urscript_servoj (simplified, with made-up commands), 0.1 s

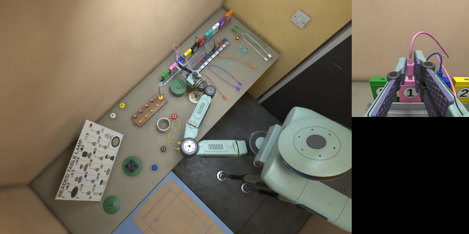R joints -37 93 98 125 2 -73 83, 820 -225 173, 97 -25 -5, -25 -97 0, 12. Torso joints 607. Base. Camera 552 328 1440, 10 -21 -97, -87 -49 1
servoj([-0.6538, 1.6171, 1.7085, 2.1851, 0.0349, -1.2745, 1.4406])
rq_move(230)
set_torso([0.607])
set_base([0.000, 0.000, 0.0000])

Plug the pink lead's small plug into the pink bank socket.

servoj([-0.6248, 1.5845, 1.7372, 2.1102, 0.0920, -1.2321, 1.4181])
rq_move(255)
set_base([0.000, 0.000, 0.0001])
